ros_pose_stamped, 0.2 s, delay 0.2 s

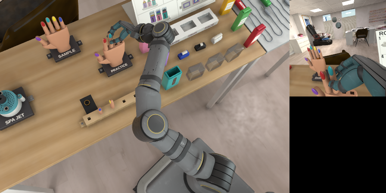R 649 -79 202, 32 73 -60, 91 -42 -1, 12, tips 13 25 105, 18 50 105, 4 49 106. Base. Camera 177 239 1061, 24 -27 -93, -69 -73 3
pose: {position: {x: 0.6485, y: -0.0787, z: 0.2021}, orientation: {x: -0.755, y: -0.481, z: -0.371, w: 0.247}}
gripper: {position: 0.0122}
thumb: {thumb_x: 0.0127, thumb_y: 0.0247, thumb_z: 0.1049}
index: {index_x: 0.0177, index_y: 0.0500, index_z: 0.1054}
middle: {middle_x: 0.0035, middle_y: 0.0492, middle_z: 0.1056}
base: {forward: 0.0000, left: 0.0000, turn_left: 0.000}

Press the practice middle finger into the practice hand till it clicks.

pose: {position: {x: 0.6486, y: -0.0783, z: 0.2004}, orientation: {x: -0.755, y: -0.481, z: -0.371, w: 0.247}}
gripper: {position: 0.0000}
thumb: {thumb_x: 0.0126, thumb_y: 0.0284, thumb_z: 0.1041}
index: {index_x: 0.0175, index_y: 0.0482, index_z: 0.1046}
middle: {middle_x: 0.0039, middle_y: 0.0482, middle_z: 0.1045}
base: {forward: 0.0002, left: -0.0002, turn_left: 0.000}
